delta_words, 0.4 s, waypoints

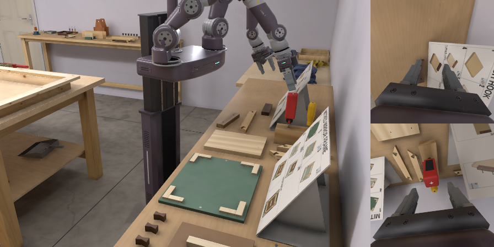R 444 395 1328, 36 92 -12, 33 -1 94, 74. L 462 456 1820, 45 89 -4, 79 -42 -45, 54. Base. Camera 659, 0 39 92, 100 0 0

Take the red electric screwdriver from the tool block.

R right 1 down 1 away 1 cw 1 L left 7 down 56 away 44 tipnear 14 ccw 65 tipleft 15 B501501500
